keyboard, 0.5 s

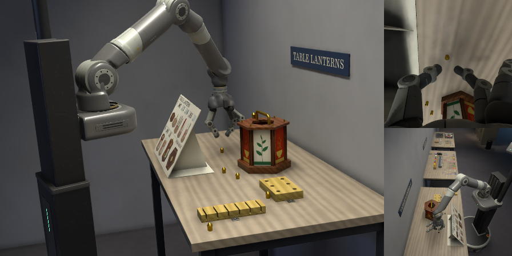R 101 520 2083, 0 100 -1, 95 0 31, 28, tips 0 -27 176, 30 123 159, 0 25 179, -30 124 157. Base. Camera 614, -1 23 97, 100 6 0

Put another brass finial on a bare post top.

> a3 f36 w5
